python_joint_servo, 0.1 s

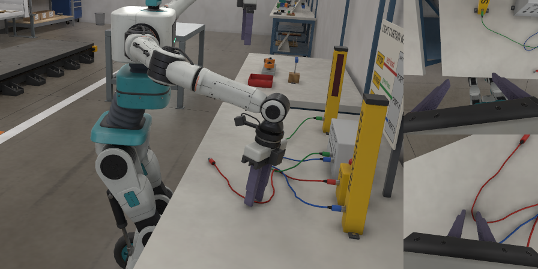R joints 89 73 -104 55 -78 85 -159, 402 -622 17, -10 9 -99, 65 76 0, 32. L joints 133 28 -103 90 -53 98 -120, 423 122 326, 0 0 -100, 0 -100 0, 128. Torso joints 359. Base. Camera 240 -1685 573, 1 94 -34, 100 0 5
right.servo_j([1.554, 1.278, -1.824, 0.965, -1.366, 1.477, -2.769])
right.gripper.move(0.032)
left.servo_j([2.314, 0.490, -1.806, 1.569, -0.924, 1.711, -2.095])
left.gripper.move(0.128)
torso.move(0.359)
base.move(0.000, 0.000, 0.000)

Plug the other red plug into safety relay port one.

pass
